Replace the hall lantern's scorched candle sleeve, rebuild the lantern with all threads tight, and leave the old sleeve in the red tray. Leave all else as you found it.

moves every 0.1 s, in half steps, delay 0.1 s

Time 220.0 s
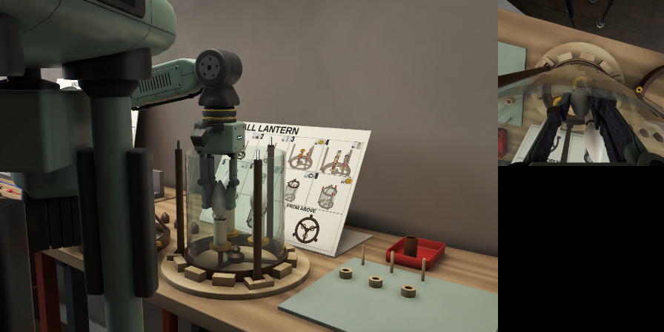C511 R488557461500600500413500549033e406519491

R500500500500564500500e502502501
R500500500500554500500e499496498
R500500500500544500500e496492495
R500500500500532500500
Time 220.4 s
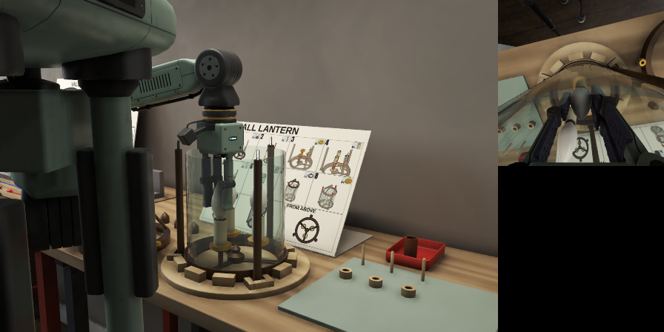C511 R488557461500600500441500580034e406519491

R500500500500520500500
hold
hold
R500500500500502500510
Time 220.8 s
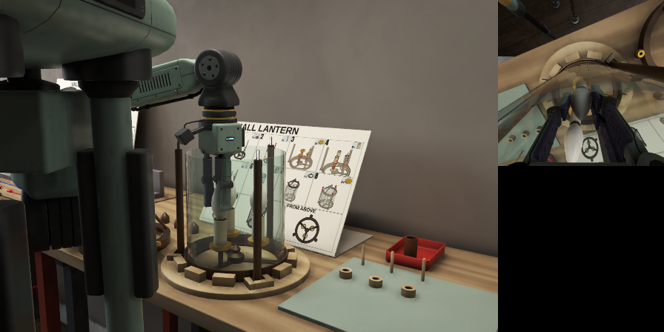C511 R488557461500600500450500586033e406519491

R500500500500502500507
hold
hold
hold
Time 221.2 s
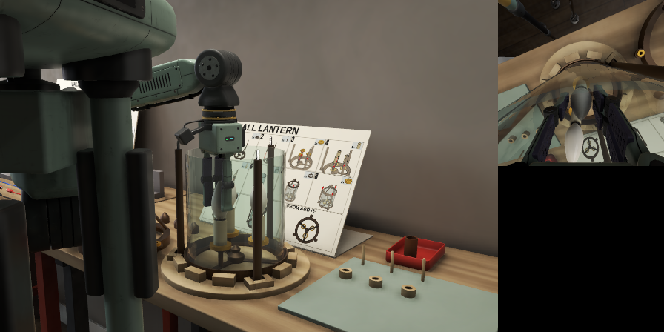C511 R488557461500600500450500587040e406519491

hold
R500476500
R500448500
R500420500500498500503e506458486
R499410502499492498503e502450479
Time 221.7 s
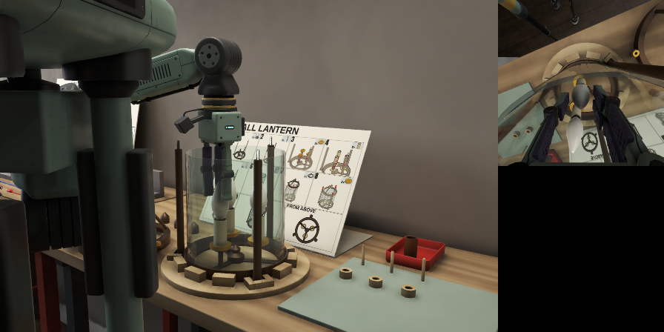C511 R488550461501600500450500587040e407517490

R493410519496472495500
R485416536493452492500
R474430553491442490500
R465442564490440488500
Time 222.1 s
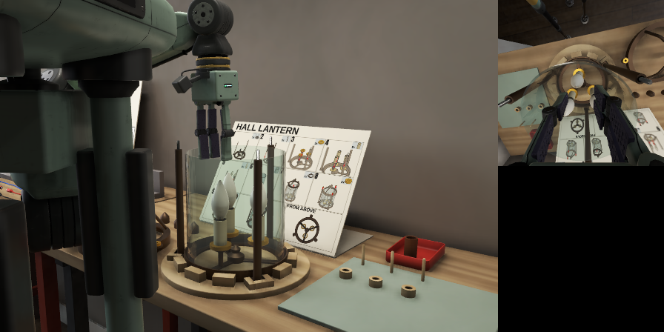C511 R487532466505600497432506573043e404508485

R451458568488440489500
R441468569487440491500e431504462
R431486562487440491500e425512457
R425502551485442492500e424522455
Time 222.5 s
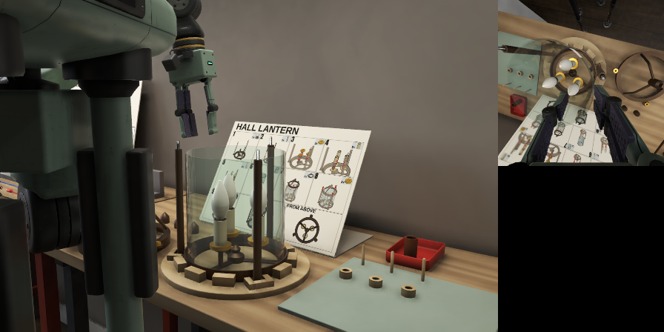C511 R476523480515599493409516537043e391508479

R417518543483442492500e419532451
R416530539482442495500
R421540536482442495500
R423546537480442495500
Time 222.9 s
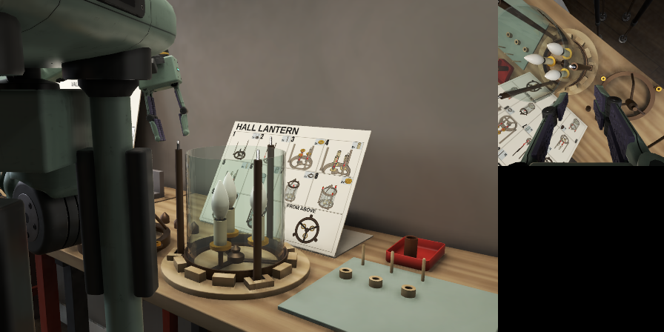C511 R459528489524596489403523494043e375514469

R427550536478446496500
R428552538476444497500e452534449
R428554538474444497500e456530448
R428552538474444497500e464528454
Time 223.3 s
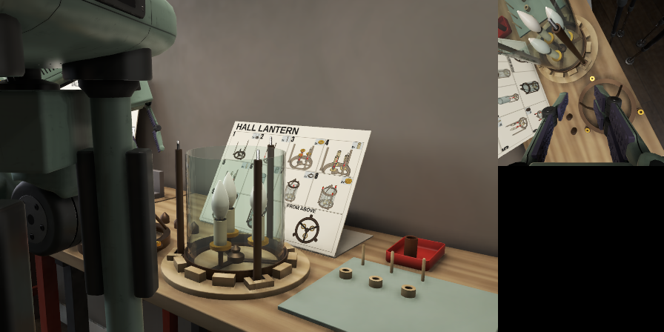C511 R444538497533593484415522452043e363523459

R428552538472446498500e469526459
R429552535473446500500
R434548532473450500500
R439544528475456499500
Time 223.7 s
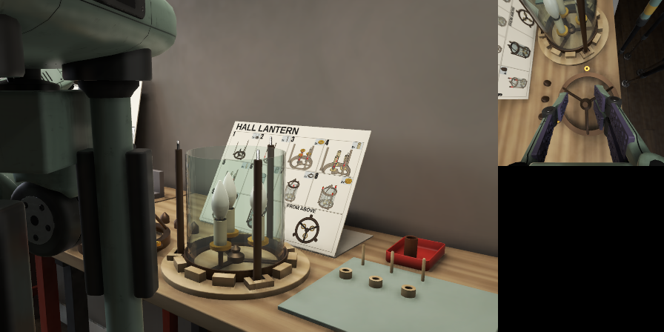C511 R430549505541589480440510420043e356529450

R458530521484472501500
R476518511492484500500
R493506504496494501500
hold
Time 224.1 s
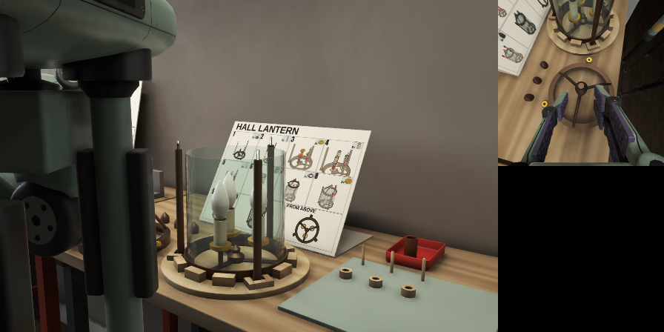C511 R422555508546586478456501410043e353532447

R500498500501500502500
hold
hold
hold
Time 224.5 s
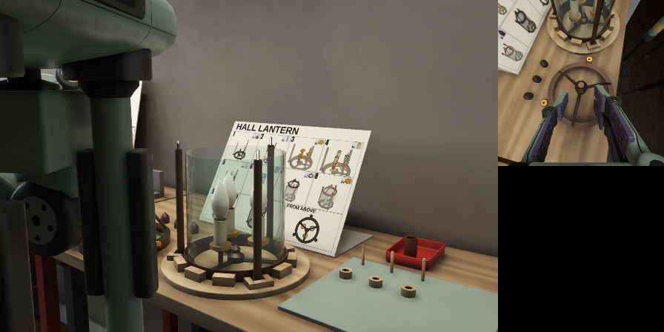C511 R422554508545587478457500410043e353532447

R515510494500500500495
R528518488
R532528487
R528534488
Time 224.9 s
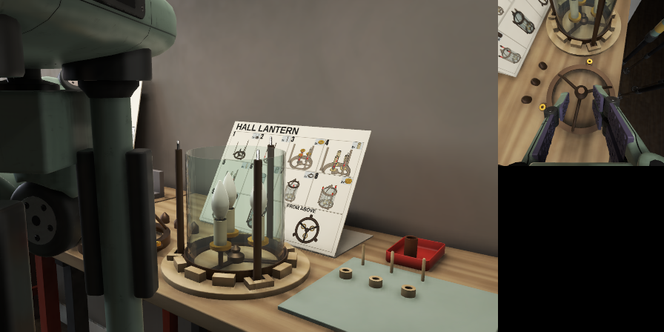C511 R425557507545587478457500410038e353532447

R518540491
R507542496
R500536500e497512497
R500526500
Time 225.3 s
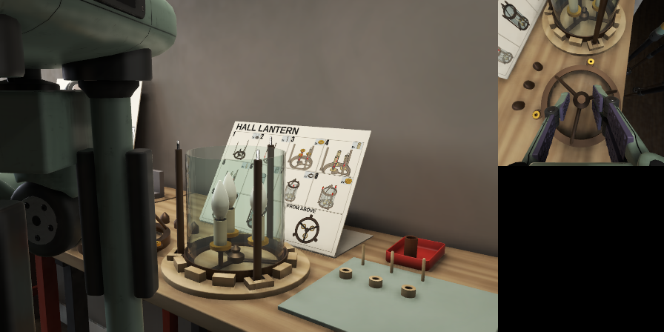C511 R428565505545587478457500410038e352537446

hold
R500504500
hold
R500500500500502500481
hold
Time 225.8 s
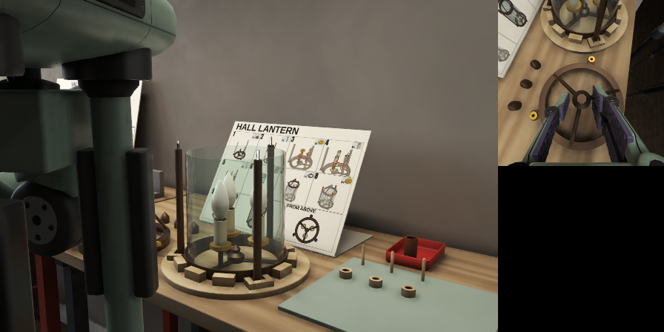C511 R429568505545587478457500410038e352538446

hold
hold
hold
hold
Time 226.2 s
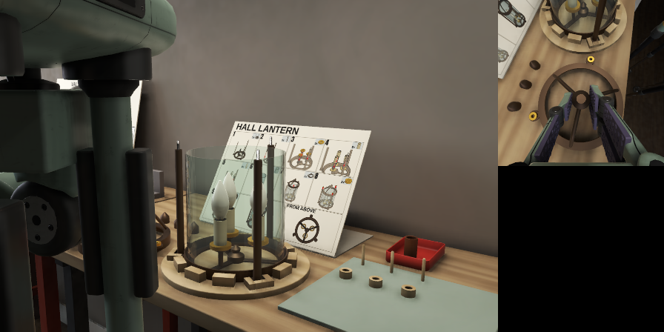C511 R429568505545587478456500410028e352538446

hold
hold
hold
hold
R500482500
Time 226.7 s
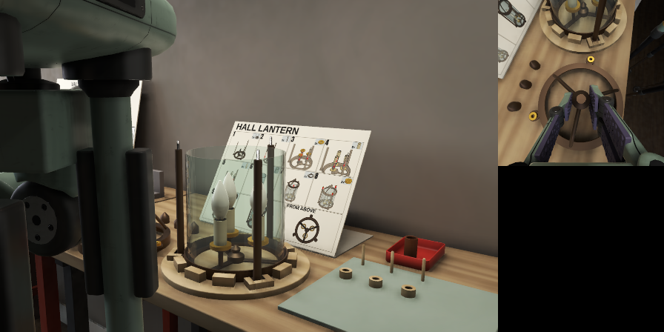C511 R429568505545587478456500410028e352538446

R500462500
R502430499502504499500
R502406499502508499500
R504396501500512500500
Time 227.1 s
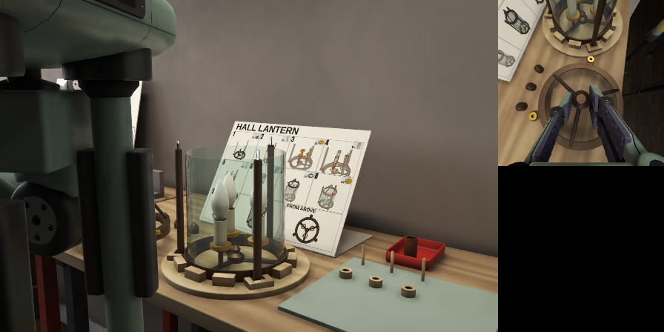C511 R429558505544587477454500411029e353534447

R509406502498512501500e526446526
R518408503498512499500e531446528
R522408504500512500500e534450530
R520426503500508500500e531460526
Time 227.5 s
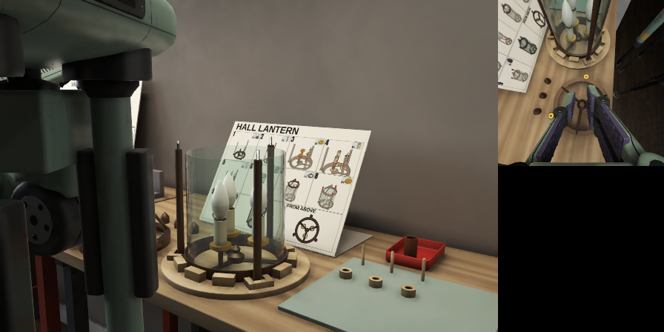C511 R431538506543586474447500415019e358523452

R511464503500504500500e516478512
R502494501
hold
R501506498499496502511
